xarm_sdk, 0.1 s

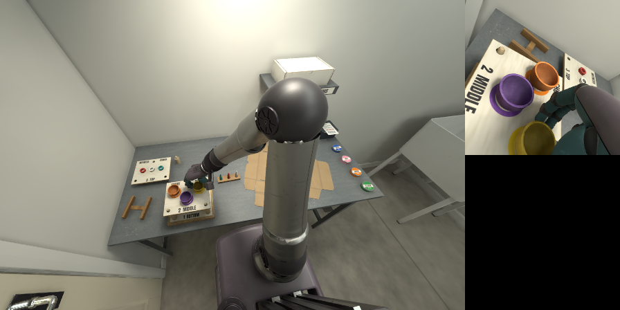R 378 237 148, 0 0 -100, 23 97 0, 47, tips 15 14 124, 23 76 125, 6 76 126, -10 43 56, -22 42 51. Base. Camera 17 141 786, 62 -11 -78, -17 -98 0
arm.set_servo_cartesian([378.3, 237.3, 148.1, 179.8, 0.0, 166.5])
arm.set_gripper_position(416)
arm.move_thumb(14.8, 13.9, 124.2)
arm.move_index(23.1, 76.0, 125.2)
arm.move_middle(6.1, 75.7, 125.8)
arm.move_ring(-10.2, 43.5, 56.1)
arm.move_little(-21.8, 41.7, 50.9)
base.move(0.0, 0.0, 0.0)

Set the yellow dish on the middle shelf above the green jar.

arm.set_servo_cartesian([380.5, 238.1, 161.2, 179.9, 0.0, 166.0])
arm.set_gripper_position(515)
arm.move_thumb(14.8, 7.9, 124.2)
arm.move_index(23.1, 83.0, 125.2)
arm.move_middle(6.1, 83.7, 125.8)
arm.move_ring(-10.2, 42.5, 58.1)
arm.move_little(-21.8, 40.7, 51.9)
base.move(0.0, 0.1, 0.0)
